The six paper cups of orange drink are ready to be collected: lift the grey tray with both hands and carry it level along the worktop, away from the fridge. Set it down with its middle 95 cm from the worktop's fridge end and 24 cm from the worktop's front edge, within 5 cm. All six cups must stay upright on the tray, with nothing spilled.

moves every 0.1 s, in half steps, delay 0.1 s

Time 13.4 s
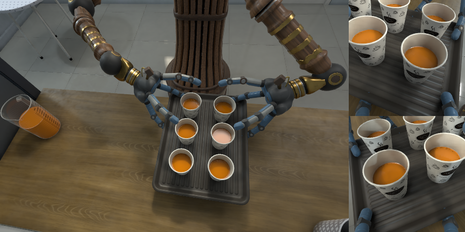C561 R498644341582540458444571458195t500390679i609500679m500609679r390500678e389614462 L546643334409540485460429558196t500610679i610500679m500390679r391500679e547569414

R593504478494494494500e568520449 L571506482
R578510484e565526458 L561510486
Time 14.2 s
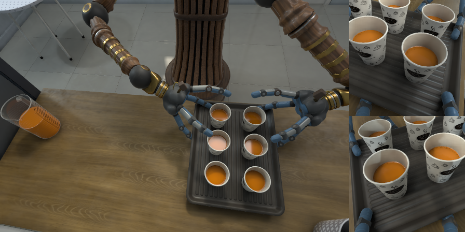C561 R521652334583539460446572457195t500390679i609500679m500608680r390500679e405619450 L572652327409539485460428557196t500610679i610500679m500392679r391501679e570580408

R504502504m506482505 L494504503m508518505
R500498506r499502499 L498498504
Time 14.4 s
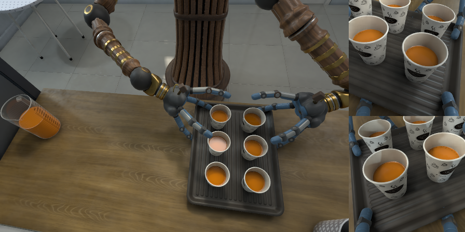C561 R521654333583539461446573457195t500390679i609500679m500607680r390500679e406620450 L572654327409538485460428556196t500610679i610500679m500393680r390501679e571582407

R494498506m506483505 L503498503m508517504
R493496504m506485504r499503499 L504496502m507515504r495499498
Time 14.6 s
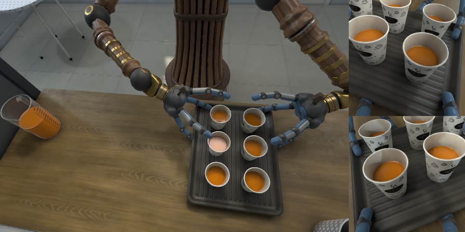C561 R521655334584538461446573457195t500390679i609500679m500606680r390500679e406621450 L572655327409538485460427556196t500610679i610500679m500394680r390501679e572582407

R493494504494498500500m506488503 L506496503m507513503r496498498
R493494504493498501500m506490502 L507496504494504500500m507511503
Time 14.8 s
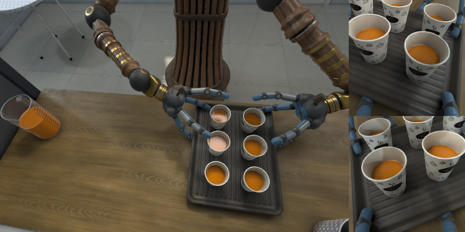C561 R520655334584538461447573457193t500390679i609500679m500603682r390500679e406622451 L573655327409538485461427556194t500610679i610500679m500396681r389501679e573583407

R491494505m506491502 L507496504492502500500m506509502
R491496505494498503500m506493501 L507496504m506507502e516504499
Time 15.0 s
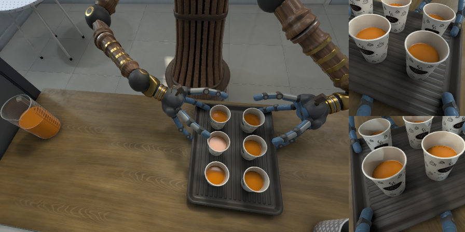C561 R520656334584538461447572456193t500390679i609500679m500603682r391500679e406623452 L574655327408538486462427557193t500610679i610500679m501397681r389500678e574584407

R493496507m506495501 L507496504493502498500m506505501
R491496505494500503500m505497501r498500500 L508494503m506504501r497498499
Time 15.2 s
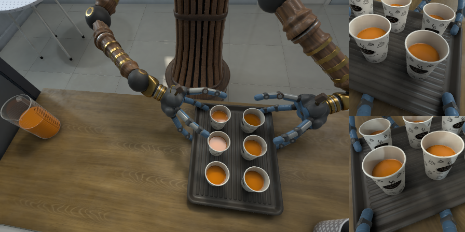C561 R519656334584537461447572455192t500390679i609500679m500602682r390501679e405623452 L575656327408537485462428558193t500610679i610500679m501397681r389500678e575584407

R489494505494500503500m505498501r499499500 L508496503m506503500r498498499
R487494507m505498500r500499500 L511496503m505503500
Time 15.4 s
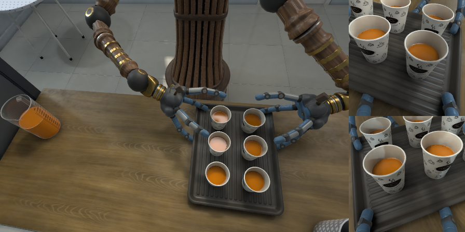C561 R518656335584537461447571454194t500390679i609500679m500604681r390502679e405624453 L576655327408537486462429559194t500610679i610500679m501396681r389500678e576584407

R487496507m501501499r502499500 L513494502m505503501r499500500
R487498504m496507498r501499500e501498499 L514492500m504503501
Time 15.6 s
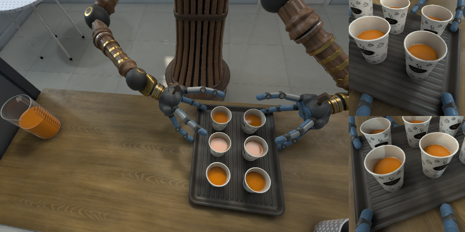C561 R517655335584537460447570453192t500390679i609500679m505601682r389501679e404624453 L577656327408537486462429559196t500610679i610500679m501394680r389499678e577584407

R487496504m495508498 L513492499m504503501r501501501
R490496504m496506498 L506494500r503501501
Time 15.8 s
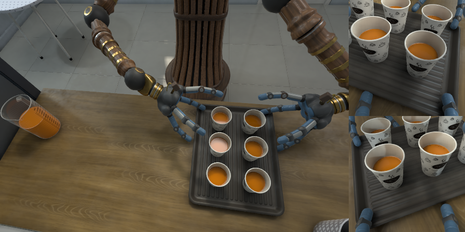C561 R515655335584537460446570453194t500390679i609500679m504604681r390501679e403623454 L578655327408537485462429559196t500610679i610500679m503392680r387499678e578584407

Lm498498500
Lm496495498
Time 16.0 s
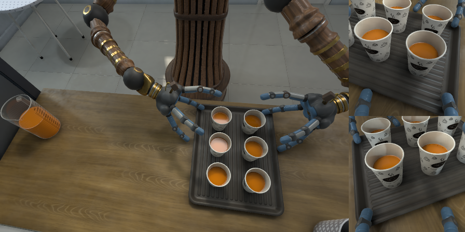C561 R514655336584538460446570453195t500390679i609500679m501609680r390500679e402623454 L579655326408537485462430560195t500610679i610500679m505396681r389500679e579584407

Lm495495498
hold
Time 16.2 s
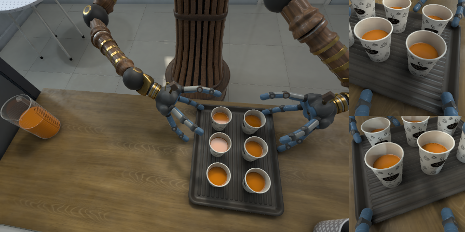C561 R514655335584537460446570453195t500390679i609500679m500609679r390500679e402623454 L579655326408537485462430560196t500610679i610500679m503393680r390500679e579584407

hold
L498496504
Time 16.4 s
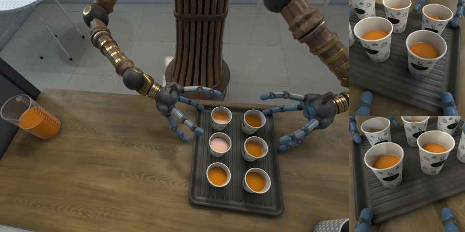C561 R514655335584538460446570453195t500390679i609500679m500609679r390500679e402623454 L579655326408537485462430560196t500610679i610500679m500391679r390500679e579584407

R497498503
hold
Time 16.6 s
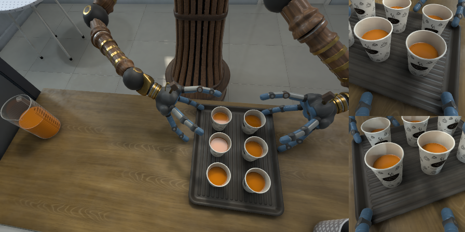C561 R514655335584538460446570453195t500390679i609500679m500610679r390500679e402623454 L579655326408537485462430560196t500610679i610500679m500390679r390500679e579584407

L498498504
hold
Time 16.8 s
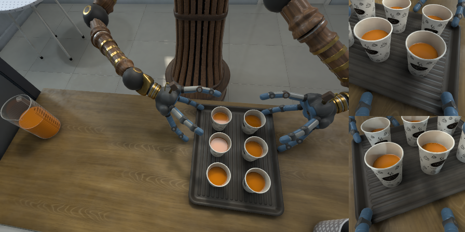C561 R514655336584537460446570453195t500390679i609500679m500610679r390500679e402623454 L579655326408537485462430560196t500610679i610500679m500390679r391500679e579584407

hold
R496488501503500500500 L501488499504500499500
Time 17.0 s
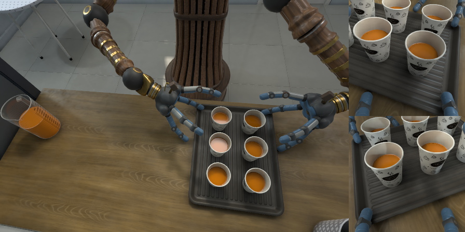C561 R514655335584537460446570453195t500390679i609500679m500610679r390500679e402623454 L579655327408537485462430560196t500610679i610500679m500390679r391500679e579584407

R492476500507500502500 L506478497506500497500
R492464500507500502500 L507466499504500496500
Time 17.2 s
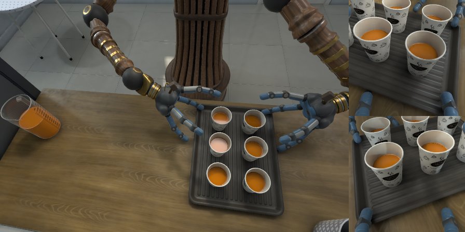C561 R514654335584538461446571454195t500390679i609500679m500610679r390500679e402622454 L579654326409538486461429559196t500610679i610500679m500390679r390500679e579584407

R491458505504498502500 L508458503504500496500
R491448517503498503500 L511448514
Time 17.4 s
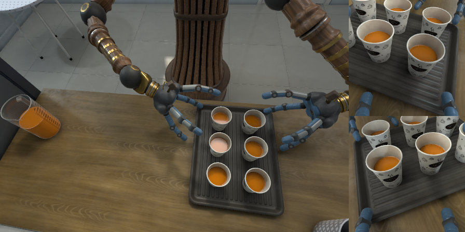C561 R512650335584540462446572456195t500390679i609500679m500610679r390500679e400617453 L580650326409540487460429558196t500610679i610500679m500390679r390500679e578580407

R492442527501500504500e476450498 L513440526502502496500e499450501
R493438542501500504500 L517438539500502494500e500428503
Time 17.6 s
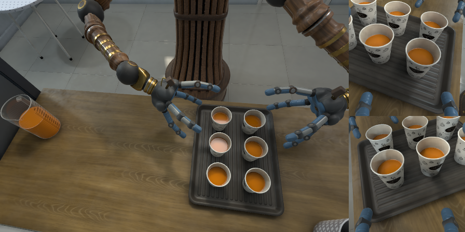C561 R511646336583541463445572456195t500390679i609500679m500610679r390500679e399615453 L581645327410541487460428557196t500610679i610500679m500390679r390500679e577578407

R493438554503500503500 L521438549502502496500e503418509
R494444564503498503500 L522444559502502496500e507418510
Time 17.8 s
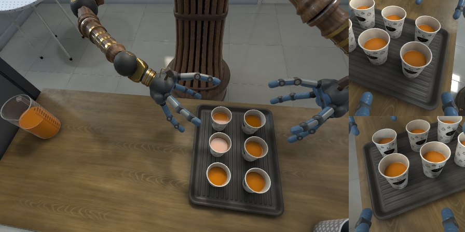C561 R511639340582542463444571457195t500390679i609500679m500610679r390500679e394608454 L583639330410542487458429557196t500610679i610500679m500390679r390500679e576569407

R497448566501498504500 L521448563502502496500e500430511
R498456565501498504500 L521456563503502494500e497444511
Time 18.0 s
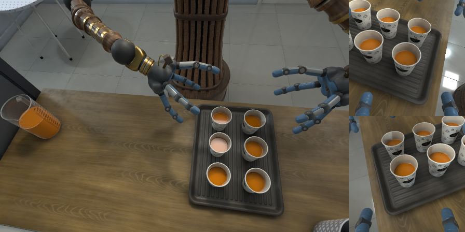C561 R510633347582544463443571458195t500390679i609500679m500610679r390500679e389602457 L586633337411544487457430557196t500610679i610500679m500390679r390500679e576559409

R498466559504498504500 L518466557503504494500e504448513
R499478545504498504500 L514476544502504496500e504462510
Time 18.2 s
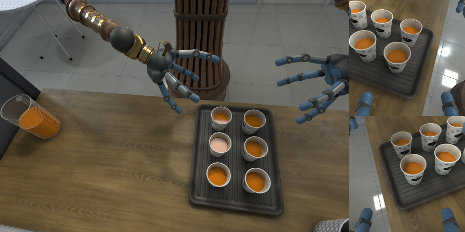C561 R510628354581545463442570458195t500390679i609500679m500610679r390500679e384596460 L588628343412545487456430556196t500610679i610500679m500390679r390500679e575552410

R501484530 L509486530502502496500e498484504
R501492516501498501500 L504494516
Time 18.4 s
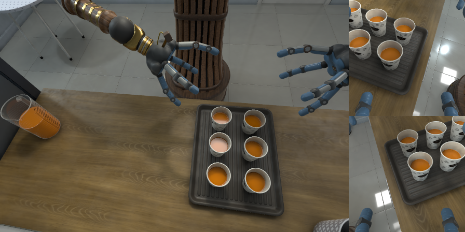C561 R509626360580547464441569459195t500390679i609500679m500610679r390500679e382591462 L589625348412547487455431557196t500610679i610500679m500390679r390500679e575546412

L503496506501502499500
hold
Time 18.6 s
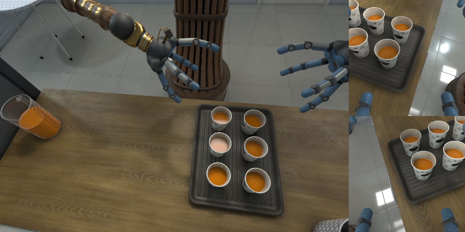C561 R509625361580548465441569459195t500390679i609500679m500610679r390500679e381590462 L590625350413548488454431556196t500610679i610500679m500390679r390500679e574545412

hold
hold
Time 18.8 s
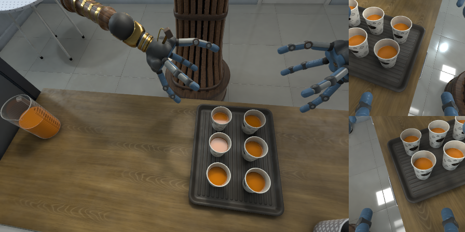C561 R509625361580548465441569459195t500390679i609500679m500610679r390500679e381590462 L590625350413548488454431556196t500610679i610500679m500390679r390500679e574545412

hold
hold
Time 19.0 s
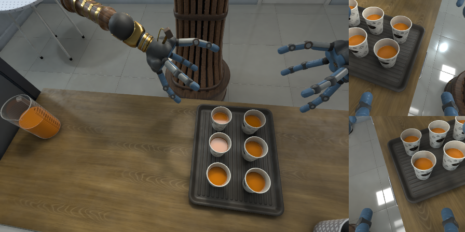C561 R509625361580548465441569459195t500390679i609500679m500610679r390500679e381590462 L590625350413548488455431556196t500610679i610500679m500390679r390500679e574545412

hold
hold
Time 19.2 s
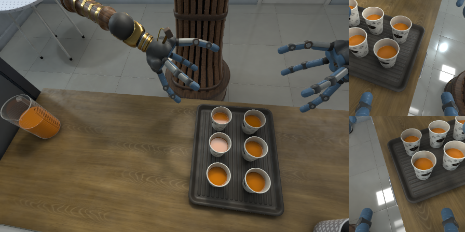C561 R509625361580548465441569459195t500390679i609500679m500610679r390500679e381590462 L590625350413548489455431556196t500610679i610500679m500390679r390500679e574545412

hold
hold
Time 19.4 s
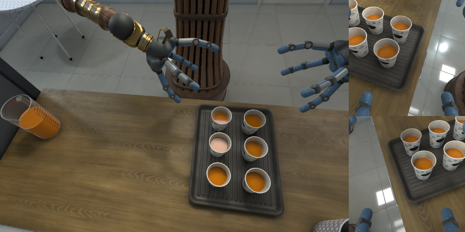C561 R509625361580548465441569459195t500390679i609500679m500610679r390500679e381590462 L590625350413548489455431556196t500610679i610500679m500390679r390500679e574545412

hold
hold
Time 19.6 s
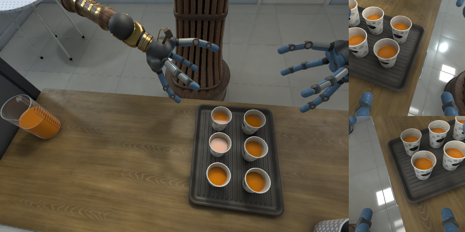C561 R509625361580548465441569459195t500390679i609500679m500610679r390500679e381590462 L590625350413548489455431556196t500610679i610500679m500390679r390500679e574545412

done
